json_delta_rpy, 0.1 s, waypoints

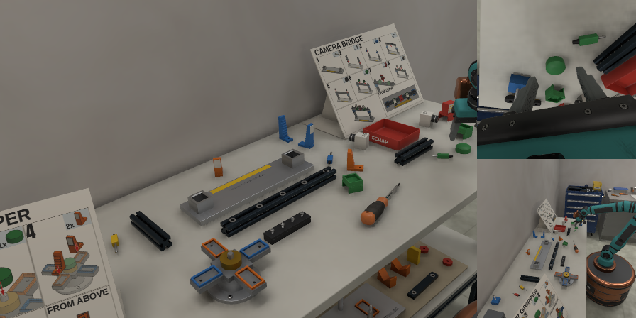R 440 -159 58, 28 -26 -92, 69 73 1, 66. Camera -116 944 620, 75 -47 -47, -57 -81 -9

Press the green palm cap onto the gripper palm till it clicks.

{"arm": {"position": {"x": 2.2, "y": -4.5, "z": -11.8}, "rotation": {"roll": -0.5, "pitch": 0.0, "yaw": -0.3}}}
